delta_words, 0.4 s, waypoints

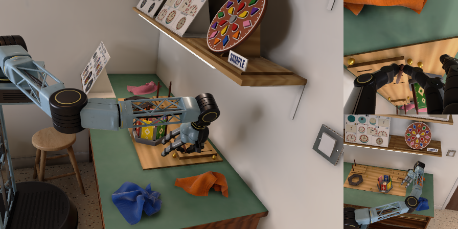R 139 666 1012, -12 92 38, -99 -8 -11, 5, tips 0 -15 175, 30 95 176, 0 14 177, -30 95 176. Base. Camera 748, 5 45 89, 99 -12 0

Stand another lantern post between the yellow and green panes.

R left 28 up 22 away 5 tipnear 17 ccw 18 tipright 4 close 5t500516493i500501499m500476488r500500499 B500500500
